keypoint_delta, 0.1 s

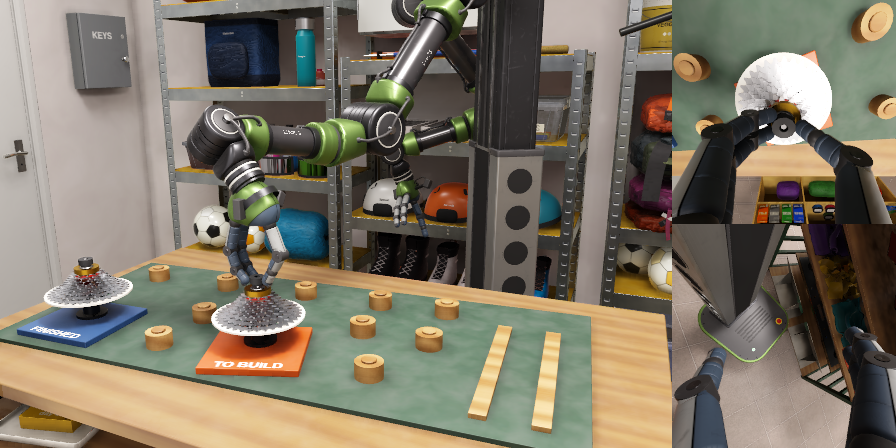R 218 443 1703, 8 82 -56, -58 -42 -70, 126, tips 0 -75 146, 12 74 147, -12 74 147. L -134 316 923, 0 100 0, 85 0 -52, 20, tips 0 21 145, 12 -16 147, -12 -17 147. Base. Camera 1352, 0 24 97, 100 2 0

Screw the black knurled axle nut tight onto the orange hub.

R500500500i500500500m500500500 L500500499495501501505501499t500499499i500502499m500501500 B500500500
